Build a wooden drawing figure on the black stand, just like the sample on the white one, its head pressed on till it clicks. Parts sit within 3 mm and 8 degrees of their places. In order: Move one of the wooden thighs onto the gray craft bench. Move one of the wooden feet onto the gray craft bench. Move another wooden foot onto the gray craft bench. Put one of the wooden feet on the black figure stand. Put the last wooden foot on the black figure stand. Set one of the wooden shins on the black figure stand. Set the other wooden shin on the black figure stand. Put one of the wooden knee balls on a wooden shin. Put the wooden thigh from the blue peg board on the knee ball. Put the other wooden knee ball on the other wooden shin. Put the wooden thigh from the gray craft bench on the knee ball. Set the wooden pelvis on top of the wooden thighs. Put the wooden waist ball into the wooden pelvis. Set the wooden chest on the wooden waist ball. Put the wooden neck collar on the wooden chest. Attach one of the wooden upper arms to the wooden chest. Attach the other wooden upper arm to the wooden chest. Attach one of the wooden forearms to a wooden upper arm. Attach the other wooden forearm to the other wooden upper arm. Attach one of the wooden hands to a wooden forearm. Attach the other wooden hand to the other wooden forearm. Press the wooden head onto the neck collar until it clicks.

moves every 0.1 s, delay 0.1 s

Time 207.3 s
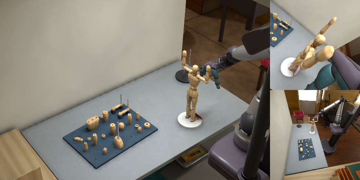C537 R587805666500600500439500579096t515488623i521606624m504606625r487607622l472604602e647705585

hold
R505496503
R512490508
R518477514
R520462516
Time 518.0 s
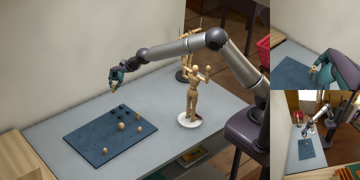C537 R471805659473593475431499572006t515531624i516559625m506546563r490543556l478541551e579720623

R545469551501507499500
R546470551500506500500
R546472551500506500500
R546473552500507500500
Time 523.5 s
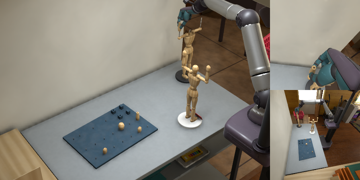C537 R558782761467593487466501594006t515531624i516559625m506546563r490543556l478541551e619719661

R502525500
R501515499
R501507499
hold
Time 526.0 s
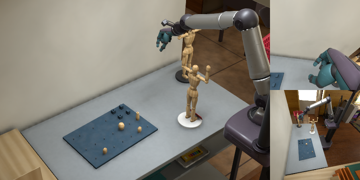C537 R526788713466593488467500594016t515525624i515568626m507544574r490540566l479539560e609705633

R468540448
R470543450
R471546453
R473549455500501501500
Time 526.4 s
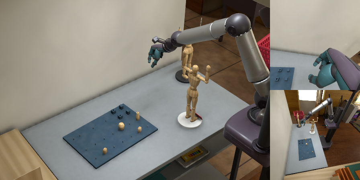C537 R515802696466593488467500594016t515525624i515568626m507544574r490540566l479539560e600707626

R474553458
R477557461
R479560465
R482563470
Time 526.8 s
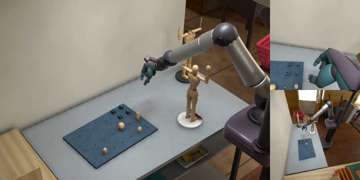C537 R506820683465593488468500595016t515525624i515568626m507544574r490540566l479539560e586713619

R485565475
R489566480
R492565486
R496556491
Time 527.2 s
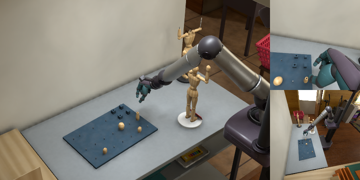C537 R501842674465593488468500595016t515525624i515568626m507544574r490540566l479539560e572726615

R499543496
R501525498
hold
R502503500
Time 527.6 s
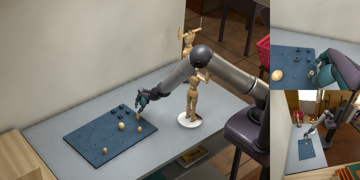C537 R500856673465593488468500595016t515525624i515568626m507544574r490540566l479539560e564737616

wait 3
R501499500
R501499501
hold
hold
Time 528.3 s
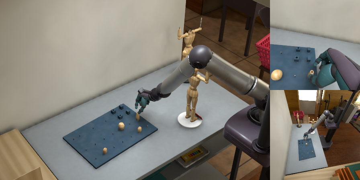C537 R500856673465593488468500595016t515525624i515568626m507544574r490540566l479539560e564737616

hold
R501505500
R501511499500501501500
R501518499
R501521499
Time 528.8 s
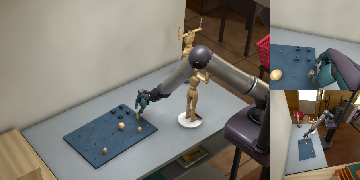C537 R500858673465593488468500595016t515525624i515568626m507544574r490540566l479539560e563738616

R501520500
R502518500
R502512500
hold
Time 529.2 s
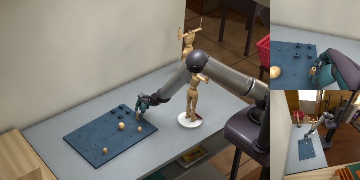C537 R500865673464593488469500595016t515525624i515568626m507544574r490540566l479539560e561744617

R501501500
hold
hold
Rt500504500i500494500
hold
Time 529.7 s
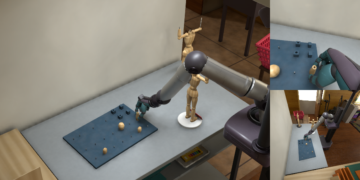C537 R500866673464593488469500595016t515526624i515568626m507544574r490540566l479539560e560745618

Rt500504500i501494500
Rt500504500i501494500
Ri501494500
Rt500501500i500498499
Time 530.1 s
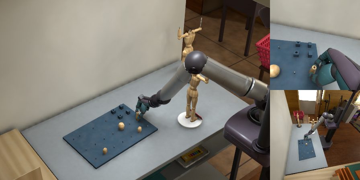C537 R500866673464593488469500595007t515530624i516561626m507544574r490540566l479539560e560745618

Rt500503499i500495498
Rt501508498i501491497m500499497r500501498l500500498
Rt501512496i502489496m500500497r500500497l501500497
Rt501511497m500500497
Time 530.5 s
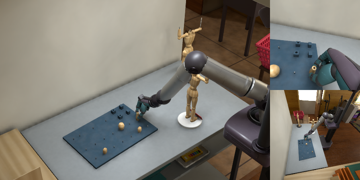C537 R500866673464593488469500595006t515530624i516559625m507544572r490540565l479539559e560745618

Rt501512497i502489497m500500497r500500497l501500497
Rt501511497m500500497r500500497
R501493500m500500497l500500498
R501483500m500500497r500500497l500500498
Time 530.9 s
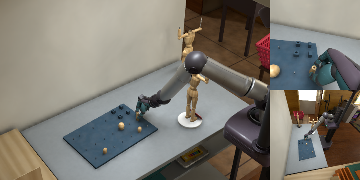C537 R500866673464593488469500595005t515531624i516559626m507544569r491540561l480539555e560745618

R502467500
R502451501m500500497r499501497l500501498
R504439503499501500500
R506432506499502500500m500500497
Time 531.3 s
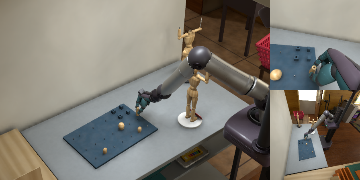C537 R500855673464593488469500595005t515531624i516559626m507544565r490540558l479540553e563739616

R509430509499503500500m500501498r500501499l500501499
R511429511
R513430514500502500500
R516431518500502500500r500501499l500501499
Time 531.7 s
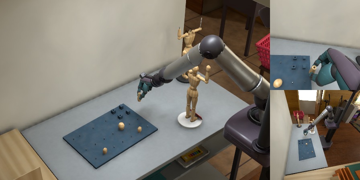C537 R502833676464592489471500596006t515531624i516559626m507545563r490541557l478541552e573724613

R519433522499503500500
R522435526499503500500
R525437529
R527440532500502501500
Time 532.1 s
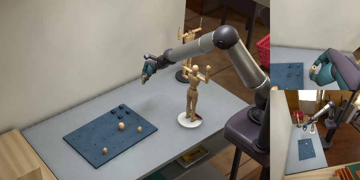C537 R508811684463592489474501597006t515531624i516559626m507545563r490542556l478542551e586712612

R530443535500502501500
R532446537500503500500
R534450540500503500500
R536453543499503500500
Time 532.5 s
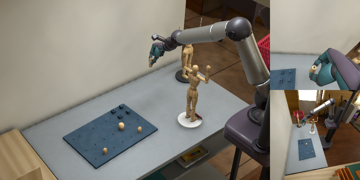C537 R518792695462592490477501597006t515531624i516559626m507545563r490542556l478542551e598705615

R538457545
R539460547500502500500
R541463548500503500500
R542466549500503501500
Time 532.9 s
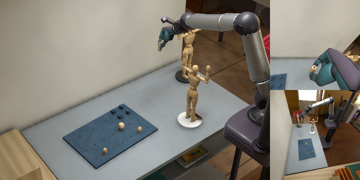C537 R530778710462592491480501598006t515531624i516559626m507545563r490542556l478542551e607702620

R543470551500503501500
R543473552500502501500
R544477553500503500500
R544480554
